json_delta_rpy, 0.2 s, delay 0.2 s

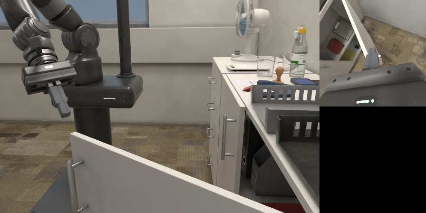R 599 160 875, 48 51 -71, 68 -73 -6, 0. Camera 1175 439 1069, -95 -10 -30, -10 99 -2

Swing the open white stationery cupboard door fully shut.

{"arm": {"position": {"x": 4.1, "y": -8.6, "z": -15.7}, "rotation": {"roll": 1.1, "pitch": -1.8, "yaw": 7.4}}}
